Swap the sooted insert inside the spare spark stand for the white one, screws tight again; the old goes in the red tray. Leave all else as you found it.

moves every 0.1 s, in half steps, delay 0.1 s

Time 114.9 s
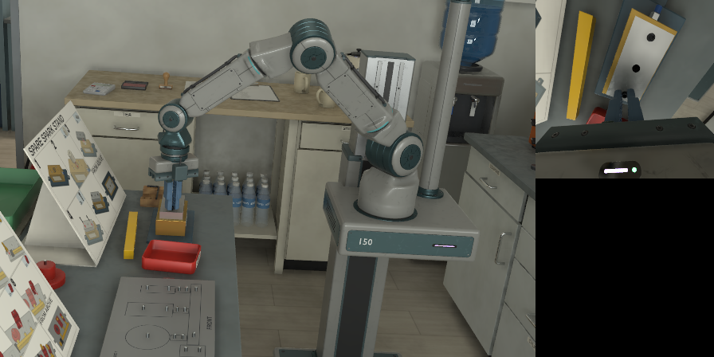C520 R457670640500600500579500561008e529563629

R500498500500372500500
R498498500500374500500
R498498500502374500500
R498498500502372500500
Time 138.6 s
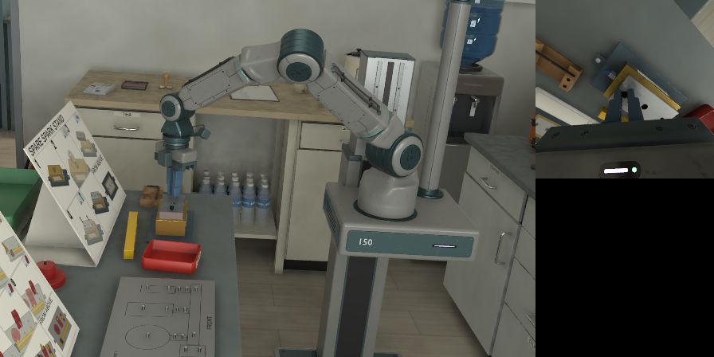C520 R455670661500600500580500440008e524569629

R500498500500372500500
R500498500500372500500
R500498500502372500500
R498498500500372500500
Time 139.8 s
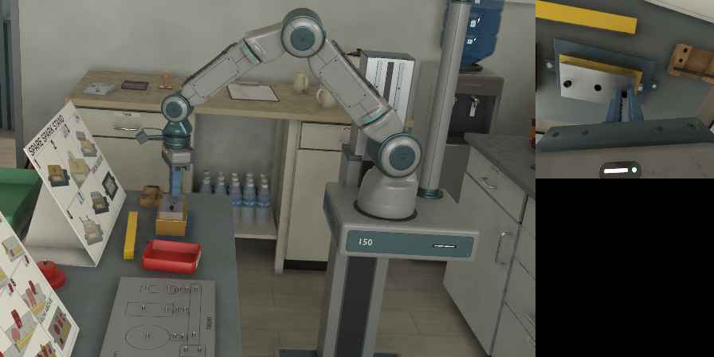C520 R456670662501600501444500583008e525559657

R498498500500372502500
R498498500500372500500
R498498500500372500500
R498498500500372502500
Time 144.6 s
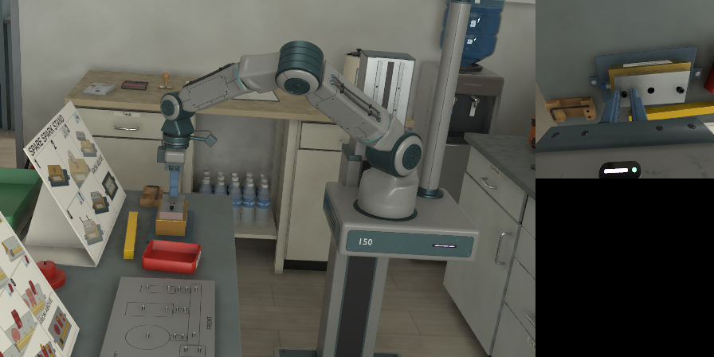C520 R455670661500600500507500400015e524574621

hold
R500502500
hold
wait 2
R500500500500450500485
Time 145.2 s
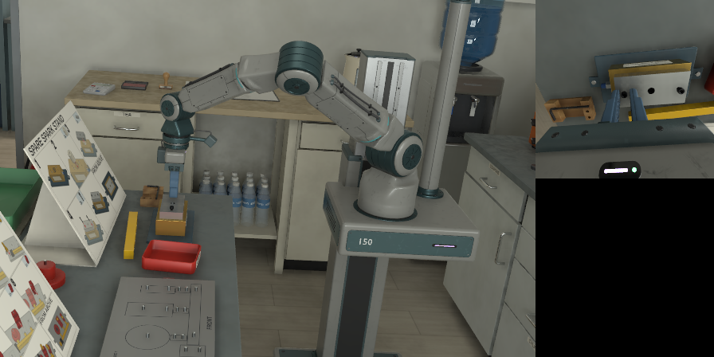C520 R455670661500600500507500400015e524575621

R500500500500400498500
R500498500500374500500
R500498500500372500500
R500498500500372500500
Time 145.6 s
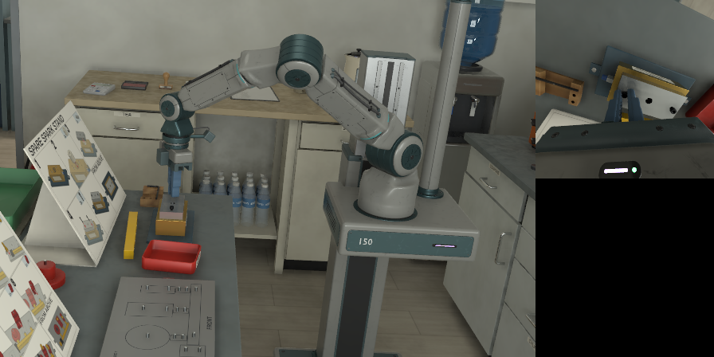C520 R455670661500600500566500425008e524569628

R500498500500372500500
R500498500500372500500
R500498500500372500500
R500498500500372500500
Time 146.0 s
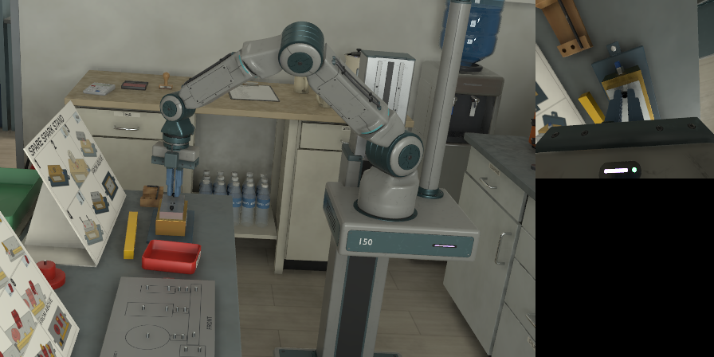C520 R455670661500600500600500494008e525566635

R500498500500372500500
R500498500502372500500
R498498500502372500500
R498498500500372500500
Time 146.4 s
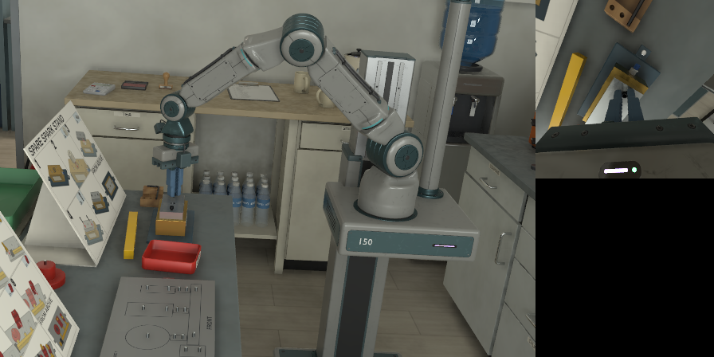C520 R455670661500600500567500575008e525562643

R498498500500372500500
R498498500500372500500
R498498500500372500500
R498498500500374500500
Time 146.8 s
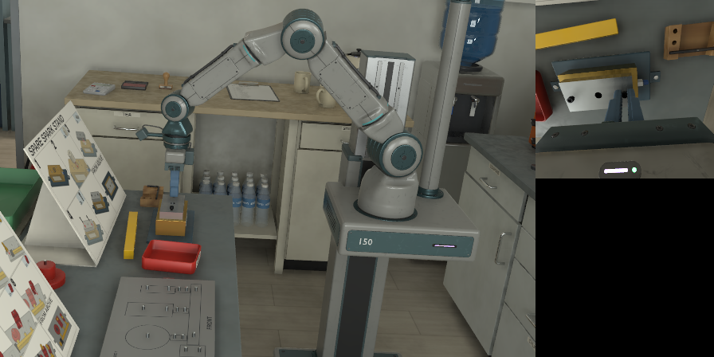C520 R456670662501600500483500599008e525560651

R498498500500372502500
R498498500500372502500
R498498500500372502500
R498498500502372500500
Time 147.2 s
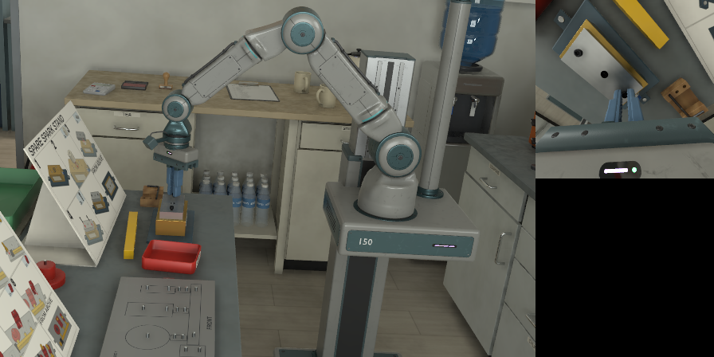C520 R455670662500600500412500548008e526559660

R500498500502372500500
R500500500500374500500
R500498500500374500500
R500498500500372500500
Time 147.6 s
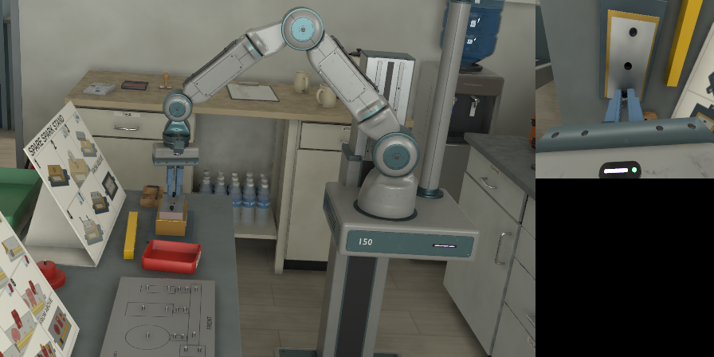C520 R455670662500600500412500452008e526559670

R502498500500380502500e503506546
R502500500500422500500
R502500500500468500500
hold
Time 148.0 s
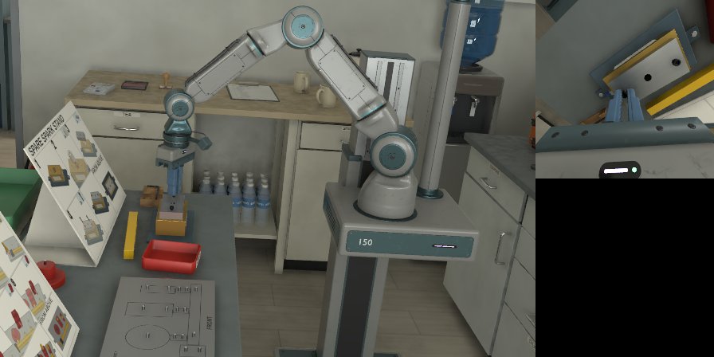C520 R455670662500600500462500408008e526560676

R500500500
hold
R500500500500500500540
R500500500500500500540
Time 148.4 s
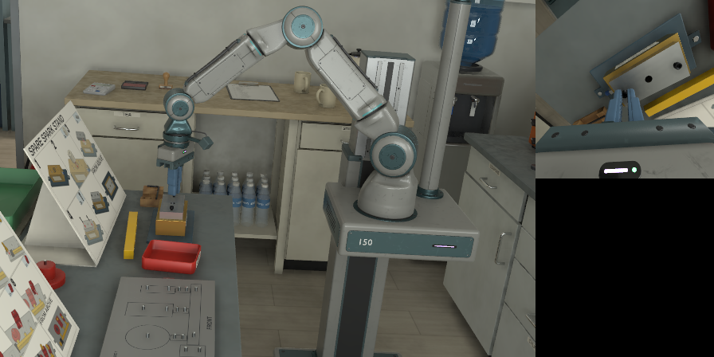C520 R455670662500600500463500407008e526560676

R500500500500500500540
R500500500500500500529
hold
hold
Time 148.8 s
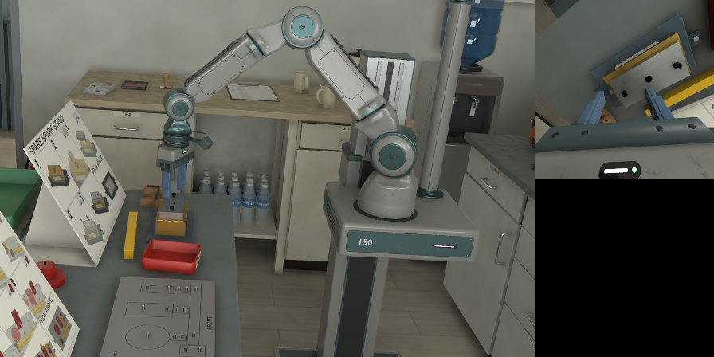C520 R455670662500600500463500407070e526560676

R500494498500516500500
R501486494500542500500
R502482484500570500500
R501488471500588500500
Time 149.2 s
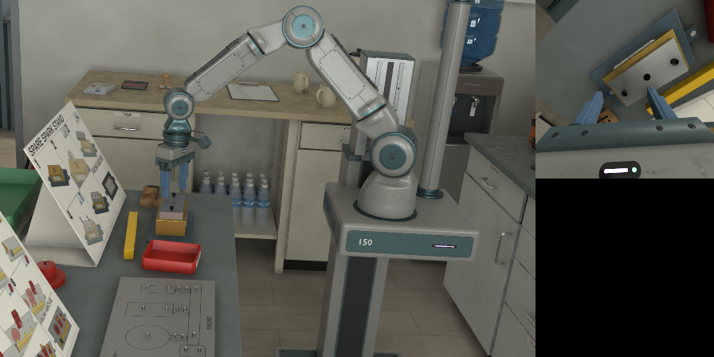C520 R455669661500600500451500413070e526559674

R500494461498596500500
R502502453498598500500
R502514459500590500500
R501530471500570500500
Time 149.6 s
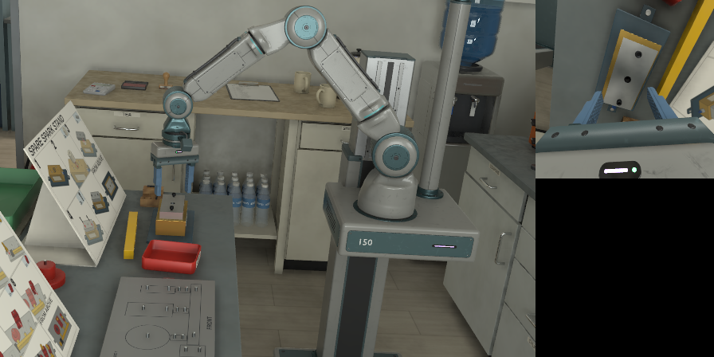C520 R456667653500600500406500467070e527558663

R501538486500544500500
R501534496500520500500
R500522498500506500500
R500510500
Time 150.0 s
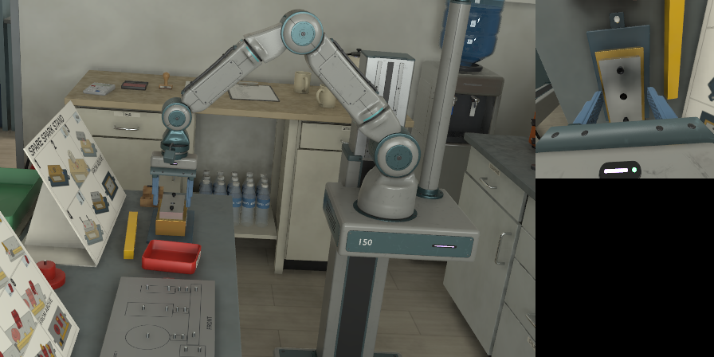C520 R456673650500600500400500494070e524560660

hold
hold
hold
R502502500500500500460
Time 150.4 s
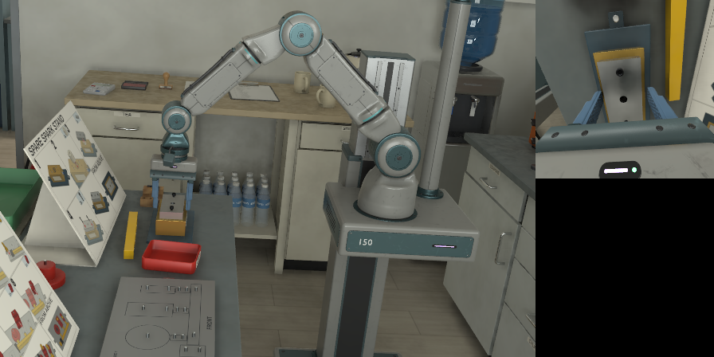C520 R456675650500600500400500494070e524561660

R506502501500500500460
R502502500500500500460
R502502500500500500490
R502496500500500500490
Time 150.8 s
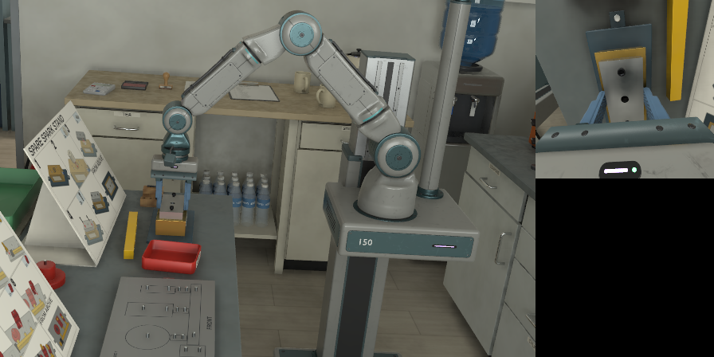C520 R456675650500600500400500494056e524561660

R502492500500500500490
R500484500
R500480500
R500482500
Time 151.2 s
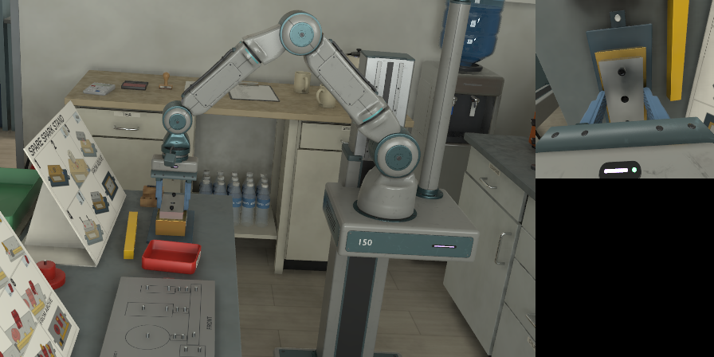C520 R456674650500600500400500494056e524560660

hold
hold
R500488500
hold
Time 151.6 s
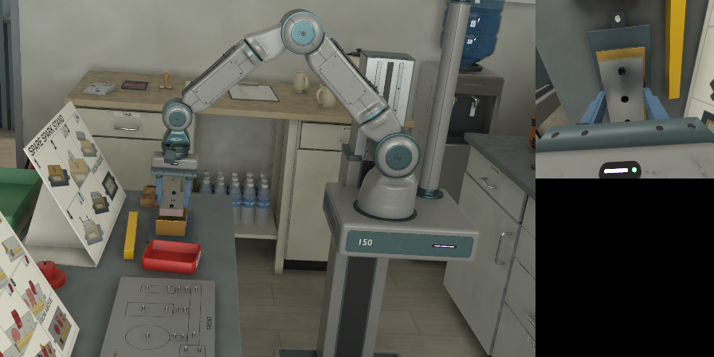C520 R456673650500600500400500494056e525560660

hold
R502496500
R502494500
R502484500
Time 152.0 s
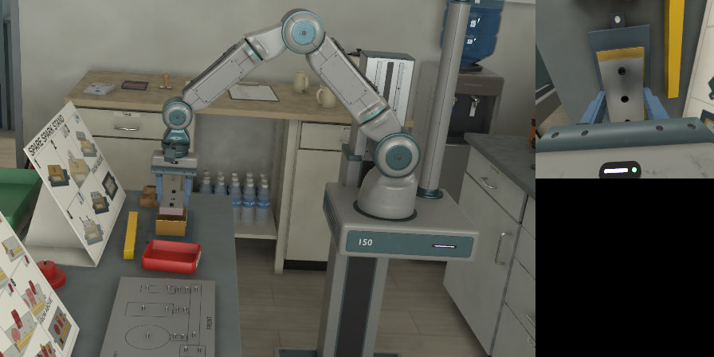C520 R456672650500600500400500494056e525559660

R500474500
R500468500
R506466500
R524464502
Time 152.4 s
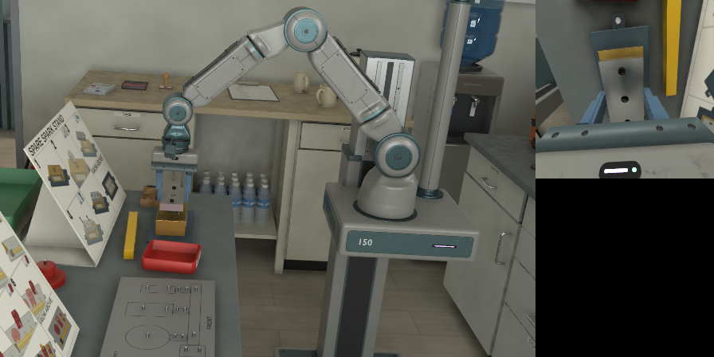C520 R456669650500600500400500494056e527558660

R547466504
R569478505500498500500
R581492506
R587508508
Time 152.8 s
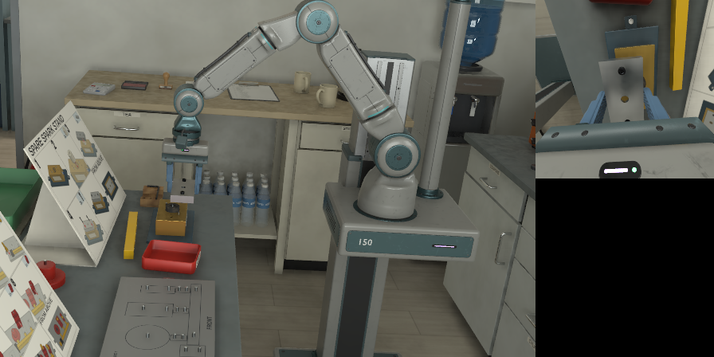C520 R466664651500600500400500493056e537550660

R581522508
R563546506500498498500
R541566502
R520576501
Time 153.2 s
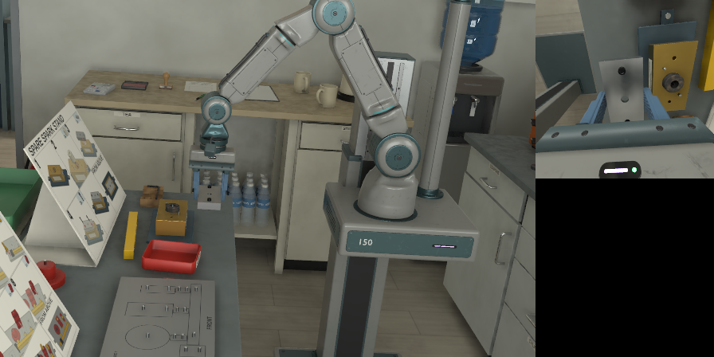C520 R480669652500600500400500493056e541547661

R508570500
R502552500
R500536500
R500520500
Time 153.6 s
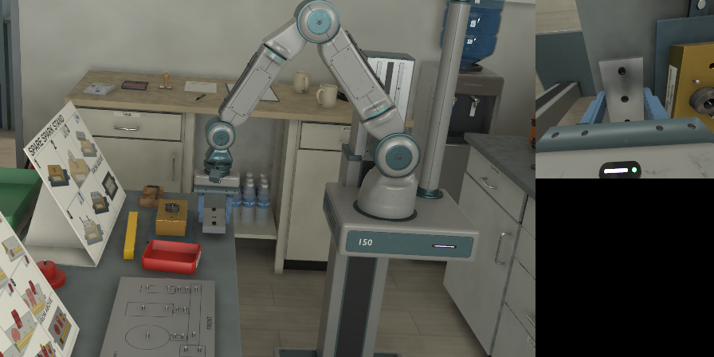C520 R483684652501600500400501492056e533553660

R502512500
R500504500
hold
hold
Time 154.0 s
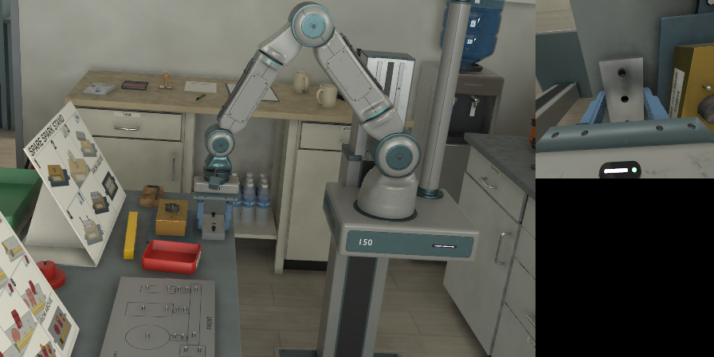C520 R483687652500600500400500492056e530555659

R500496500
hold
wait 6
R500500500500500500513
hold
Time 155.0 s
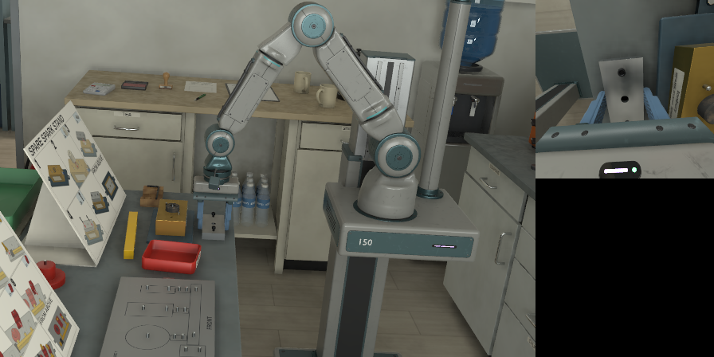C520 R482687652500600500400500492056e530555659

hold
hold
R502498500
R502486500
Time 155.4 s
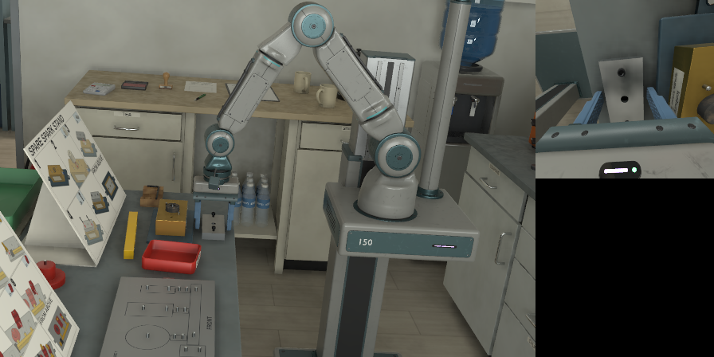C520 R482687652500600500400500492069e530555659

R500468500
R494444500
R488424499
R464426497
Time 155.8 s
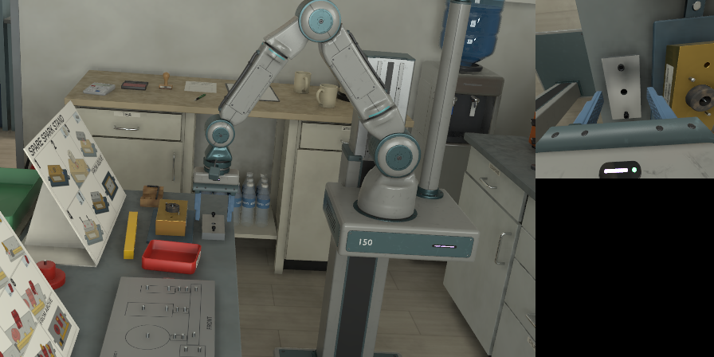C520 R481677652500600500400500493069e536550660

R436442494
R411468494500500500500
R403488492
R417510493
